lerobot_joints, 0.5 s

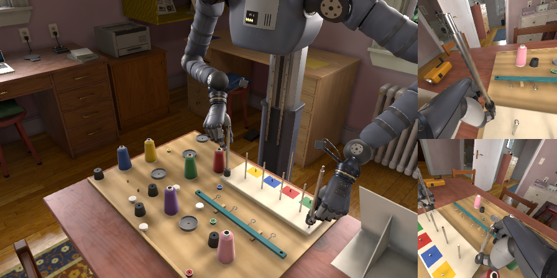R joints -2 26 -56 121 -5 -57 59, 313 29 169, -6 39 -92, 97 23 4, 22, tips 15 21 124, 15 73 125, 7 44 74, -10 40 66, -22 39 59. L joints -24 64 -30 101 -23 -20 122, 351 370 78, 16 -37 -92, -92 -40 0, 9, tips 16 -30 124, 16 -64 125, 6 -45 62, -10 -43 56, -22 -42 51. Torso joints 873. Base. Camera 1048 582 746, -65 -56 -52, -65 76 -1
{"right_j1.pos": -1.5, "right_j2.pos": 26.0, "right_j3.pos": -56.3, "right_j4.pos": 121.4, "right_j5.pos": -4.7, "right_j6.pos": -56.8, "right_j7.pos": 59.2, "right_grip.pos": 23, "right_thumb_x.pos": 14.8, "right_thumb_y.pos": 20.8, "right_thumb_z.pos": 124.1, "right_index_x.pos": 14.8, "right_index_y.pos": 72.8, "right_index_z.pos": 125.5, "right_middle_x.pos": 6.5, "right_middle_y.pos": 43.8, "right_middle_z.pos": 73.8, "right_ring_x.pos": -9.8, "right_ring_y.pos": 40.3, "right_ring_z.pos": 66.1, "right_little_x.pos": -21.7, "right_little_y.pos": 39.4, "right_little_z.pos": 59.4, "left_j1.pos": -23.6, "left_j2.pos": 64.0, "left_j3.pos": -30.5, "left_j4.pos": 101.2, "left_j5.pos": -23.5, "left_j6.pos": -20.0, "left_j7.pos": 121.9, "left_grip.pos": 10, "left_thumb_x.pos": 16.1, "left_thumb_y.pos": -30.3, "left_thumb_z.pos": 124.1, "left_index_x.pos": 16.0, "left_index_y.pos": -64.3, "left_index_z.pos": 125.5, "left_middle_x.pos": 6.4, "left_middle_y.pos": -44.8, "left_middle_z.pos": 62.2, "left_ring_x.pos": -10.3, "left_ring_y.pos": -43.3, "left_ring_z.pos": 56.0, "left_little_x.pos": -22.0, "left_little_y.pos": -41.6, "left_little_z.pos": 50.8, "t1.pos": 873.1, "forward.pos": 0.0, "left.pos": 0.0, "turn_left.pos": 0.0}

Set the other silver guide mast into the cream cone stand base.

{"right_j1.pos": -1.5, "right_j2.pos": 26.0, "right_j3.pos": -56.3, "right_j4.pos": 121.3, "right_j5.pos": -4.7, "right_j6.pos": -56.8, "right_j7.pos": 59.2, "right_grip.pos": 23, "right_thumb_x.pos": 14.7, "right_thumb_y.pos": 20.8, "right_thumb_z.pos": 124.1, "right_index_x.pos": 14.7, "right_index_y.pos": 72.5, "right_index_z.pos": 125.5, "right_middle_x.pos": 6.5, "right_middle_y.pos": 43.8, "right_middle_z.pos": 73.3, "right_ring_x.pos": -9.9, "right_ring_y.pos": 40.4, "right_ring_z.pos": 65.9, "right_little_x.pos": -21.6, "right_little_y.pos": 38.6, "right_little_z.pos": 58.6, "left_j1.pos": -23.7, "left_j2.pos": 61.0, "left_j3.pos": -29.9, "left_j4.pos": 99.1, "left_j5.pos": -26.0, "left_j6.pos": -19.7, "left_j7.pos": 121.1, "left_grip.pos": 0, "left_thumb_x.pos": 18.1, "left_thumb_y.pos": -49.4, "left_thumb_z.pos": 118.1, "left_index_x.pos": 18.5, "left_index_y.pos": -45.0, "left_index_z.pos": 119.0, "left_middle_x.pos": 6.4, "left_middle_y.pos": -44.8, "left_middle_z.pos": 62.2, "left_ring_x.pos": -10.6, "left_ring_y.pos": -42.8, "left_ring_z.pos": 55.6, "left_little_x.pos": -21.6, "left_little_y.pos": -41.6, "left_little_z.pos": 50.8, "t1.pos": 873.1, "forward.pos": 0.1, "left.pos": 0.0, "turn_left.pos": 0.0}
